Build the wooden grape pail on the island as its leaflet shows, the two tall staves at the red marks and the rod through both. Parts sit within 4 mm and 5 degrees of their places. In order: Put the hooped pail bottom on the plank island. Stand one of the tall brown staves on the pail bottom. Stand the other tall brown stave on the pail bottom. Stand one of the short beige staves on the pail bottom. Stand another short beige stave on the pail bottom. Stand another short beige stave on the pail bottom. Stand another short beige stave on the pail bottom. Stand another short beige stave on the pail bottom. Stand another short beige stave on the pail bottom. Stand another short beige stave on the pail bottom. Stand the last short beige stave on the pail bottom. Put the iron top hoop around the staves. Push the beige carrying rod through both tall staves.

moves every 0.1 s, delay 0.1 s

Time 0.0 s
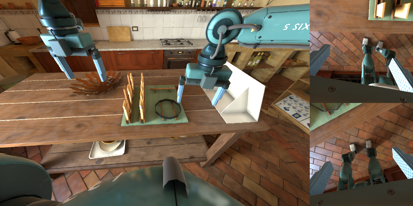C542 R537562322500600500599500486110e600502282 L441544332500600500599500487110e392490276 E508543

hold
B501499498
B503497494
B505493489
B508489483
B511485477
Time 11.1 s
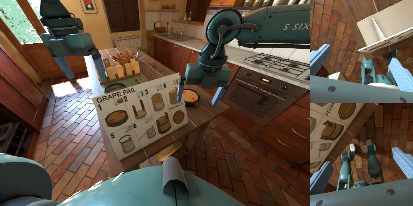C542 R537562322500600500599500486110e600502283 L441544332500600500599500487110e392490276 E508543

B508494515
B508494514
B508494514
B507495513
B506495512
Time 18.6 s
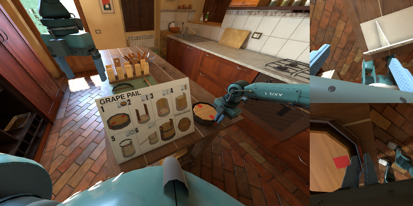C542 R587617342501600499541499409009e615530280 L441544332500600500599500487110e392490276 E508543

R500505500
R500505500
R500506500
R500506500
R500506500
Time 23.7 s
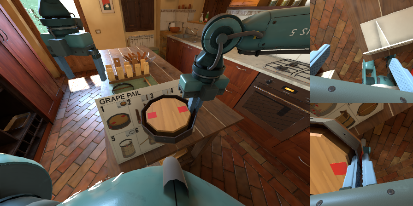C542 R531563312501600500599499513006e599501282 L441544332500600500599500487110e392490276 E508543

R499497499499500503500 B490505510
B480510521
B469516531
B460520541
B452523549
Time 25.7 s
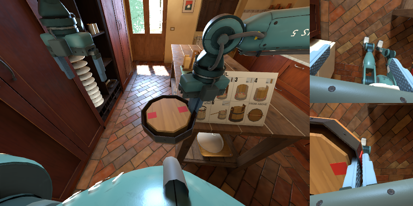C542 R531564312500600501599500513006e599501282 L441544332500600500599500487110e391490276 E508543

B514508496
B518510495
B521512495
B524514494
B527515493
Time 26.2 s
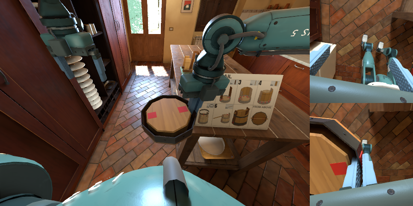C542 R531564312500600501599500513006e599501282 L441544332500600500599500487110e391490276 E508543

B531516492
B534518492
B536520491
R499497500499500502500 B539521490
B542522489
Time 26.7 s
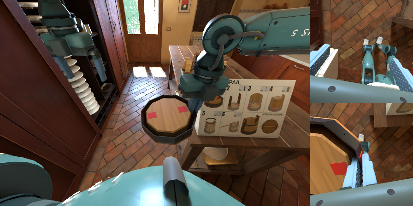C542 R531564312500600501599500513006e599501284 L441544332500600500599500487110e391490279 E508543

R499497500 B545523488
B547525488
B549526488
B552528487
B554529486
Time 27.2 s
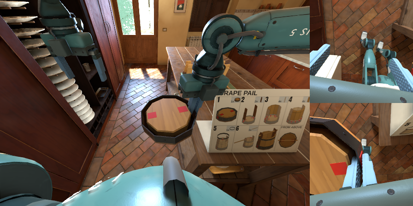C542 R531563312501600500599499513006e599501282 L441544332500600500599500487110e392490276 E508543

B556530485
B558530485
B559531485
B561532485
B562533484
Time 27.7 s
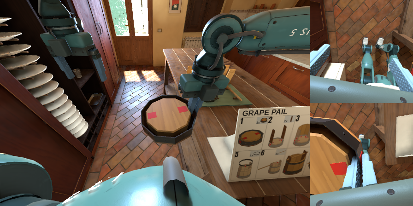C542 R531563312501600500599499513006e599501282 L441544332500600500599500487110e392490276 E508543

B564533484
B565534484
B565535483
B566535483
B567535483
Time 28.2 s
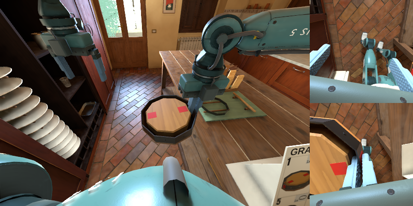C542 R531563312501600500599499513006e598501285 L441544332500600499599500487110e391490280 E508543

B567535483
B567535483
B567535483
B567536483
B567535483
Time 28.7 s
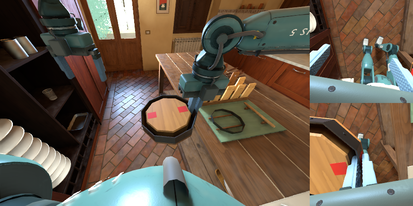C542 R531563312501600500599499513006e598501286 L441544332500600500599500487110e390490281 E508543

B567535483
B566534483
B565534483
B564534484
B562533484
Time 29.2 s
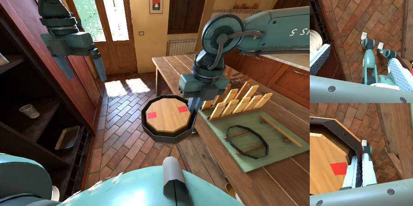C542 R531563312501600500599499513006e599501282 L441544332500600499599500487110e392490276 E508543

B561532484
B560532485
B558531485
B556530486
B555529486
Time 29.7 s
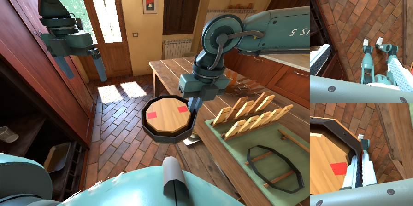C542 R531563312501600500599499513006e598501285 L441544332500600499599500487110e391490280 E508543

B553528487
B550526487
B547525488
B545524488
B543523489
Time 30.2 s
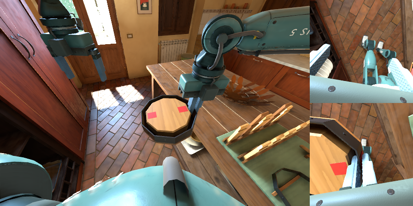C542 R531563312501600500599499513006e599501284 L441544332500600499599500487110e391490279 E508543

B540522490
B537520491
B535518491
B532517492
B528515493
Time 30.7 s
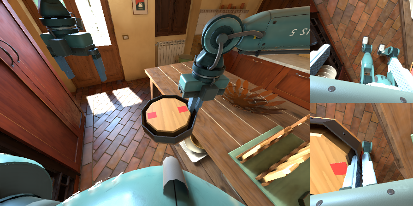C542 R531563312501600500599499513006e599501282 L441544332500600499599500487110e392490276 E508543

B525513493
B522512494
B519511495
B515509496
B512506497
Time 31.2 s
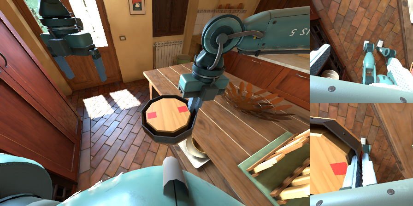C542 R531564312501600500599499513006e599501282 L441544332500600499599500487110e392490276 E508543

B509504498
B506503499
hold
hold
R499497499500500503500
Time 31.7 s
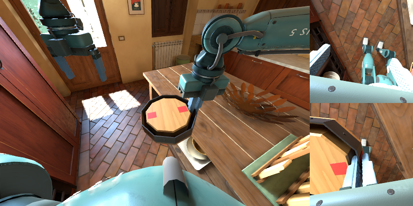C542 R531564312501600500599499513006e599501282 L441544332500600499599500487110e392490276 E508543

R500497499
hold
hold
hold
hold
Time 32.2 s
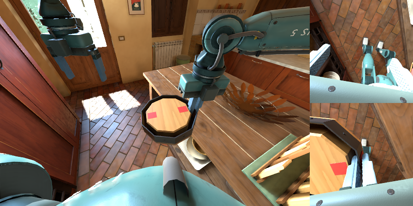C542 R531563312500600500599500513006e600501282 L441544332500600500599500487110e392490276 E508543

R500497500 E498500
E481501
E452504
E422506
E405507
E408507
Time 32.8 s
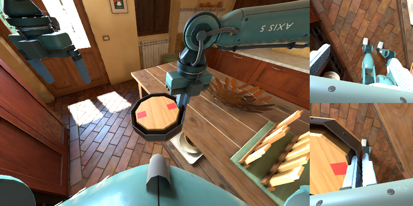C543 R513563317500600500594500533006e587501303 L421544318500600500600500509110e385489252 E496543

E433505
hold
hold
hold
hold
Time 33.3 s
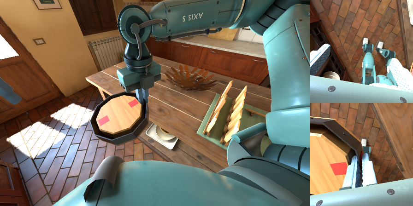C544 R489563318500600500581500559006e563501325 L400544292501600500593500536110e384489219 E479545

hold
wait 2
B502501497
B508505488
B516510476
B525514464
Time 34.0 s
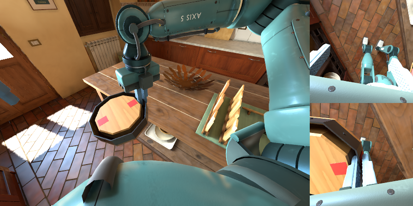C544 R488563318500600500581500559006e562501325 L400543292500600500593500537110e384489218 E479545

B533518453
B539521443
B544524435
B549526430
B552527426
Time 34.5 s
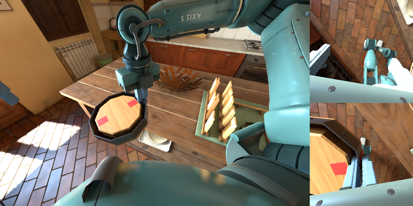C544 R489563318500600500581500559006e563501325 L400544292500600500593500537110e384489219 E479545

B553527423
B553527423
R501497499498500502500 B552527425
B550526428
B546524434
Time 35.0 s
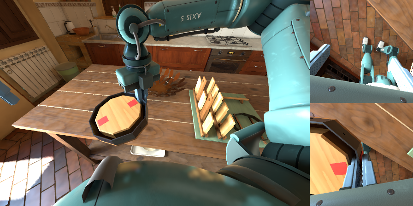C544 R489563318500600500581500559006e563501325 L400544292501600500593500537110e384489219 E479545

B540522442
B534519450
B527515460
B519510472
B510506484
